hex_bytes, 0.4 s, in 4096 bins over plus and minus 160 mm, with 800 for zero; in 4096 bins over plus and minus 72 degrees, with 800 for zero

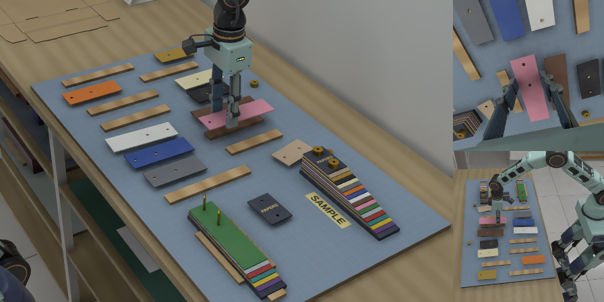R 40 822 1241, 1 100 1, -52 0 85, 49. Base. Camera 894, 3 60 80, 100 -5 0

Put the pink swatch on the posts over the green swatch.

9B956267B8067FE9F7ABE800800800
